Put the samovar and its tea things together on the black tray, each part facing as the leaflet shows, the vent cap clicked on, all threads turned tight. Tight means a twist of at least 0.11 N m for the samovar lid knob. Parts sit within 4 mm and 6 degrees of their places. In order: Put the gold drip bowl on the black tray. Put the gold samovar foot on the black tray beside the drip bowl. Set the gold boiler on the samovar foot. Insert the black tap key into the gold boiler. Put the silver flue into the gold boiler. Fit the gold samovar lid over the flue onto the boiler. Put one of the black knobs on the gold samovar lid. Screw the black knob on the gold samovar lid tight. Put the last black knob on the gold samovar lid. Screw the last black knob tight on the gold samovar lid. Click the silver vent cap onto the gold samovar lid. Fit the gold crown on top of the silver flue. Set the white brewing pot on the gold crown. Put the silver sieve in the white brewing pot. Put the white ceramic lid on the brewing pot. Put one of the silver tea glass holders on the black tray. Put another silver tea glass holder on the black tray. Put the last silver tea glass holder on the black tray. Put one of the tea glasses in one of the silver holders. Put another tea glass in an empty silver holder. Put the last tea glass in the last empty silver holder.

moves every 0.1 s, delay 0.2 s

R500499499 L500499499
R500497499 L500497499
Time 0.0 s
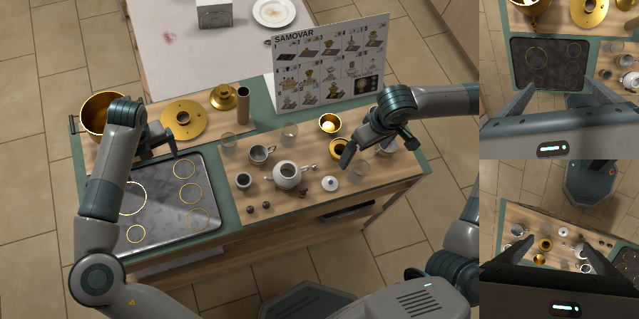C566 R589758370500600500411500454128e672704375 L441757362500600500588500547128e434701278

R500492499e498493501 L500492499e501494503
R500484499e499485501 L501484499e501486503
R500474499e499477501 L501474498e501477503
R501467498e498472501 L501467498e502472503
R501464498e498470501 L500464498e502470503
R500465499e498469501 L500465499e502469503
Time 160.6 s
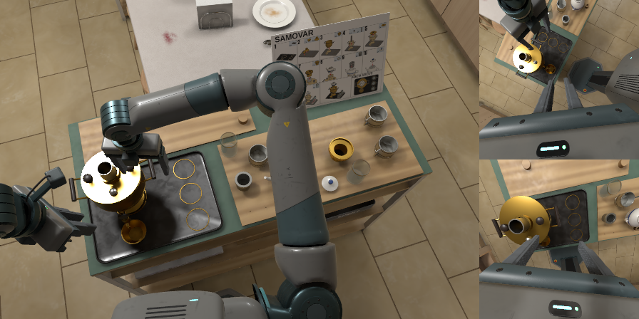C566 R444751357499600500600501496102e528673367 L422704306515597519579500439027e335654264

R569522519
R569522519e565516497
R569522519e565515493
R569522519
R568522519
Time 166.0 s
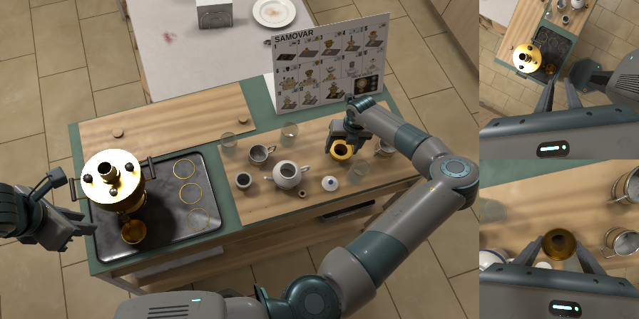C566 R589814401500600500600500496083e621711331 L423703306515597519579500439027e334654264

R469456492e499486500
R454455489e495485506
R445458487e492485510
R439463485e488487515
R437467485e483486520
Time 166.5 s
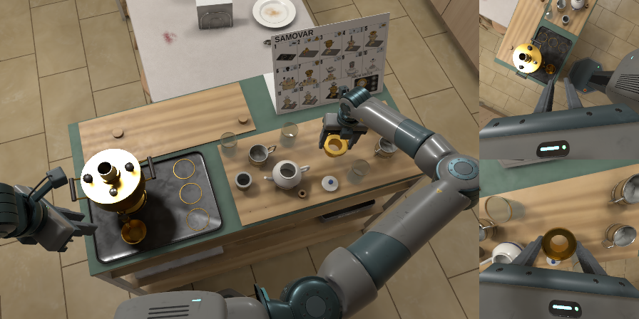C566 R577798399500600500600500496083e621706330 L423703306515597519579500439027e334654264

R435470484e479486524
R434472484
R434473484
R433474484500500500500
R433474484
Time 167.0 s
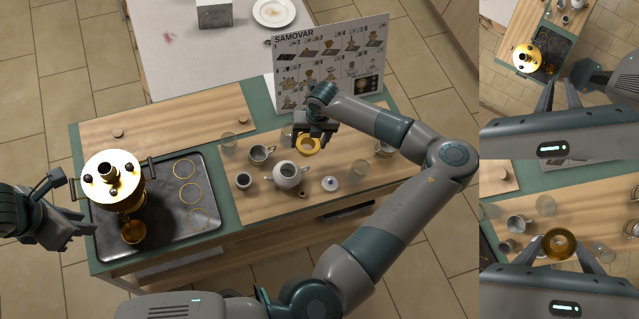C566 R551787393500600500600500496083e614700339 L423703306515597519579500439027e335654264

R433474484
R433474484e459483532
R433474484e457481531
R433474484e454480530
R433474484e450481529
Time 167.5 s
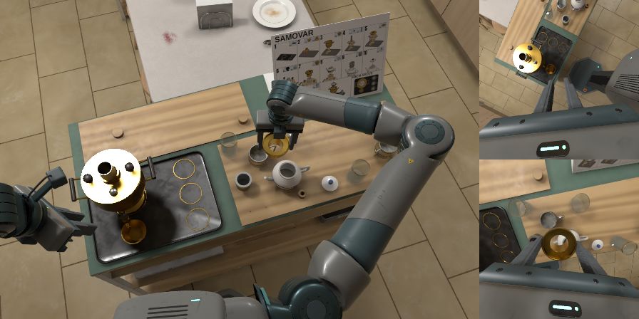C566 R527778388501600500600499496083e603696348 L423703306515597519579500439027e335654264

R434474484e448481527
R434474484e446481525
R434475484e443481523
R434475484
R433475484
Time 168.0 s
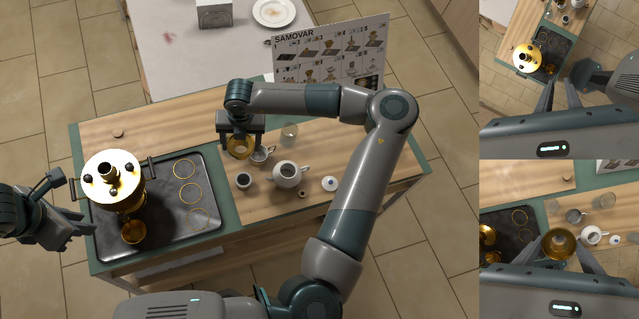C566 R500768382501600500600499496083e583688360 L423703306515597519579500439027e335654264

R434474484
R434474484
R434474484e437482508
R434475484
R434475484
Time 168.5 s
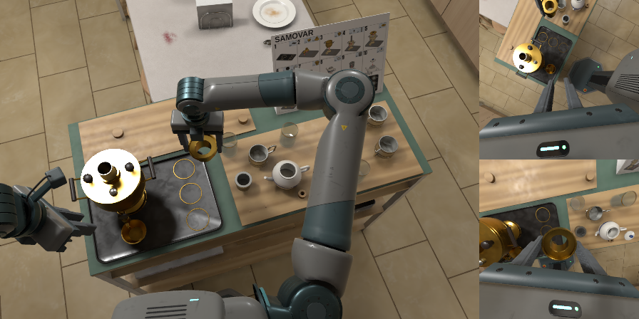C566 R473758376501600500600499496083e559680367 L422704306515597519579500439027e335653264

R434475484
R435474484
R434475484
R434476484
R434478484
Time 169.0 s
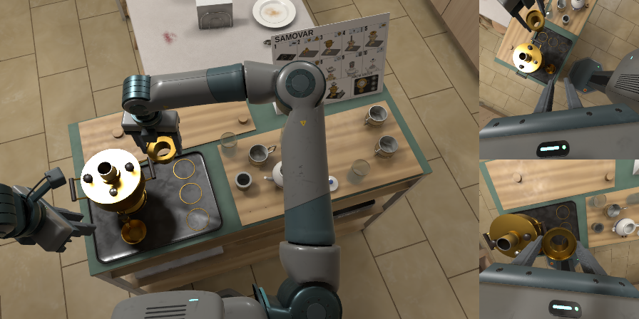C566 R446748370501600500600499496083e533674367 L422704306515597519579500439027e335653264

R434480484
R433486484
R436493484
R449505487
R467514491
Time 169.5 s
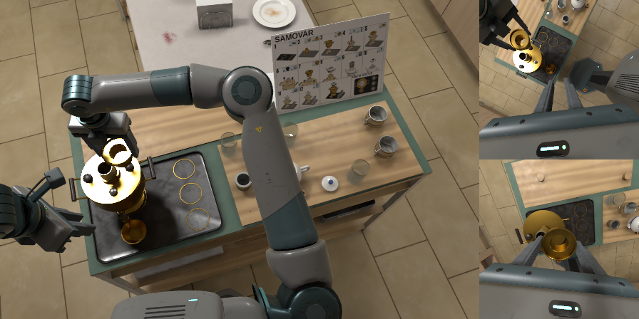C566 R416741363501600499600499496083e501671360 L422704306515597519579500439027e335653264

R484515496
hold
hold
hold
hold
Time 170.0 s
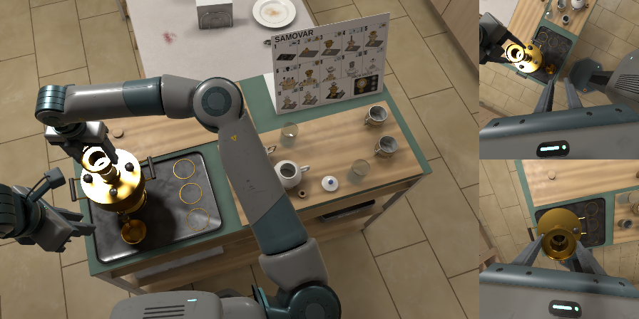C566 R407745362500600500600500496083e493674358 L422704306515597519579500439027e335653264

hold
hold
hold
R504499499
R505499499
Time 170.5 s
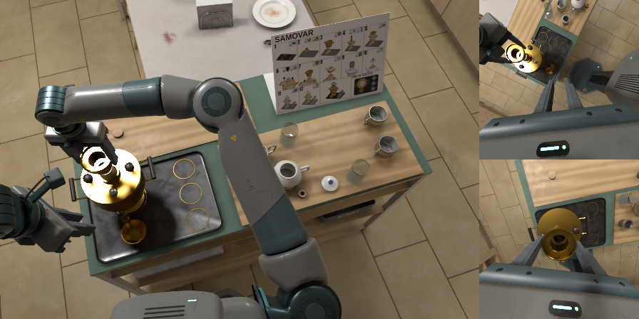C566 R407745361500600500600500496083e493674358 L422704306515597519579500439027e335653264

hold
hold
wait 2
R501503499
R500508499
R500512498
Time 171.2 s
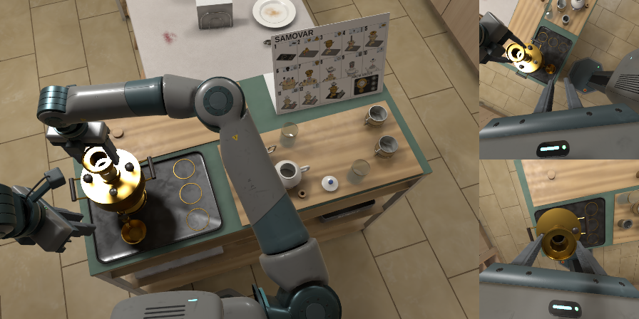C566 R408745361500600500600500496083e493674358 L422704306515597519579500439027e335653264

R500512498
hold
R501504499
hold
hold
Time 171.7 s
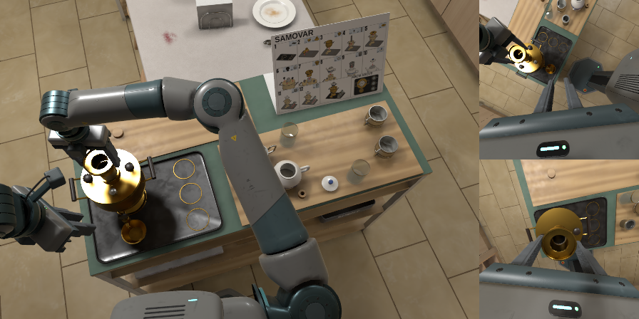C566 R408749361500600500600500496083e493676359 L422704306515597519579500439027e335653264

hold
R502506500
R502513500
R503518500
R503518500
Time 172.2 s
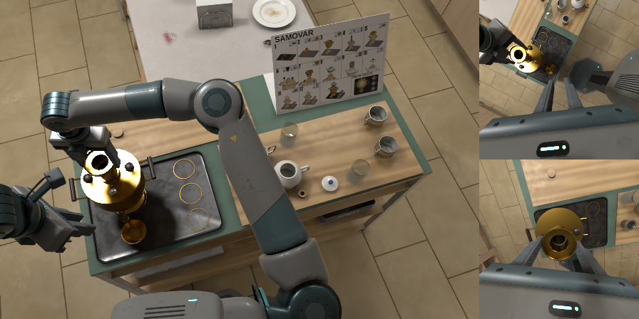C566 R408752361500600500600500496083e493678359 L422704306515597519579500439027e335653264

R502515500
R502512499
hold
R502503499
hold
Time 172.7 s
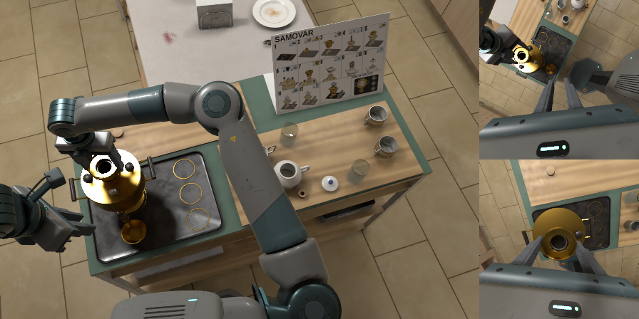C566 R408758362500600500600500496083e493681360 L422704306515597519579500439027e335653264

hold
R502499500500500500513
hold
hold
R501499499
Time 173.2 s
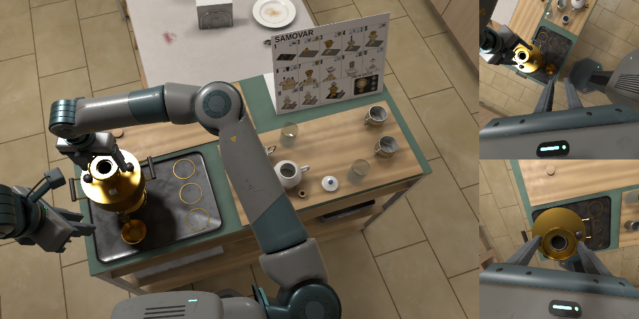C566 R408758362500600500600500496096e493681361 L422704306515597519579500439027e335653264

R501497499
R501488499
R502477499
R504462499500501500500
R510454500500503500500e508473494
R528460502500505500500
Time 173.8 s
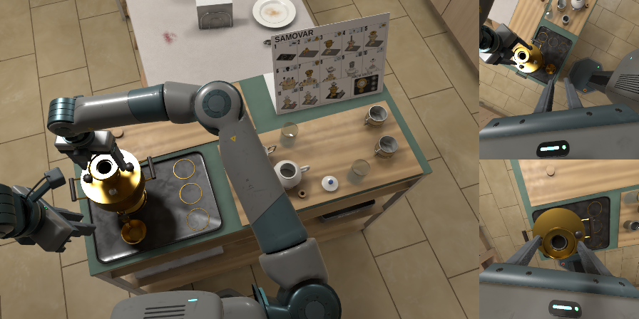C566 R408754362500600500600500496096e493678360 L422704306515597519579500439027e335653264

R548473505500506500522
R563493506500506500500
R569508508500506500500
R570519508500506500500
R568525507499505500500
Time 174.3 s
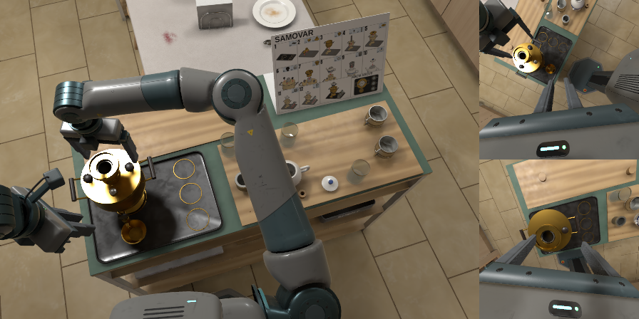C566 R422743363500600500599500489118e511670363 L422704306515597519579500439027e335653264

R567529506499505499500
R566531506499504499500
R566531506500505499500
R567531506500505500500
R567531506500505500500
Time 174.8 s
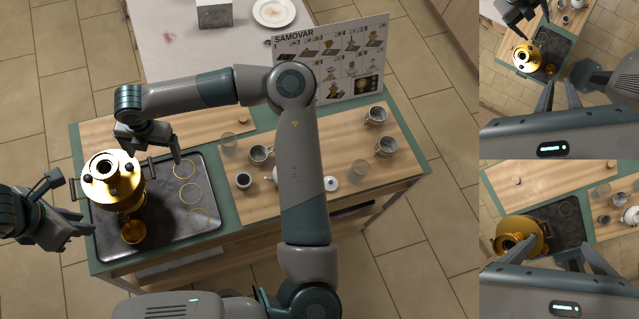C566 R449754367500600500598500482118e536675368 L422704306515597519579500439027e334654264

R567531507500504500500e560518497
R566532507499504499500e560517494
R565532507499504499500
R565532506499505499500
R565531506500505500500
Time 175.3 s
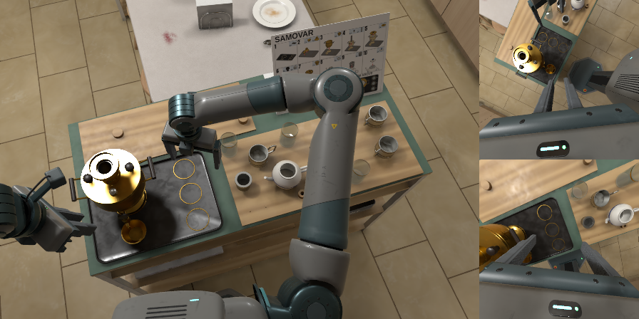C566 R476767370500600500597500476118e561682367 L423704306515597519579500439027e334654264

R566531506500505500500
R566531507500504500500
R566531507500504499500e555522477
R565531507500504499500e551520475
R565531507500505499500e548519473
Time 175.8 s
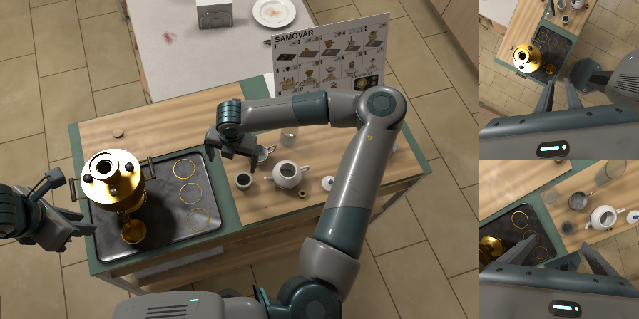C566 R502780373499600500595501470118e586692359 L423703306515597519579500439027e334654264

R565532506500505500500e547520470
R565531506501505500500e547519467
R563530506501505500500
R555526505
R543520504500503499500
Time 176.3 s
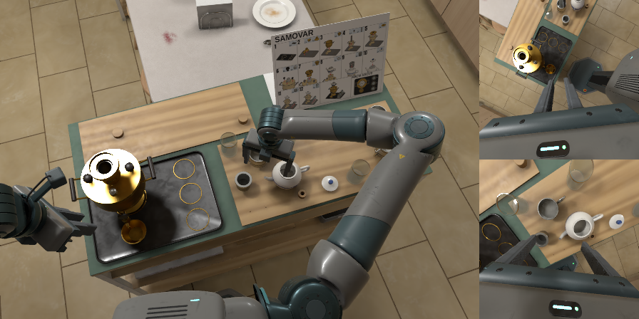C566 R525792376499600499593500465118e602698349 L423704306515597519579500439027e334654264

R526512502
hold
R504501500
hold
R500499499
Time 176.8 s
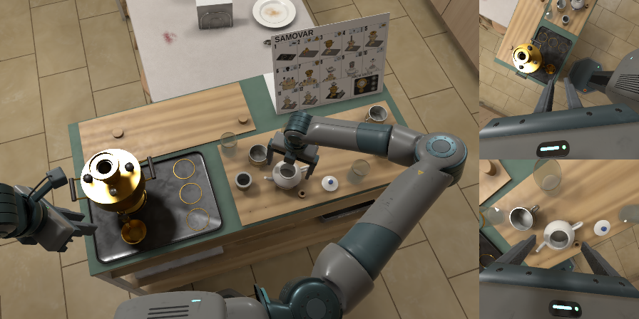C566 R542800378500600499592500461118e612703341 L423703306515597519579500439027e334654264

hold
hold
hold
R498499498
R497499498
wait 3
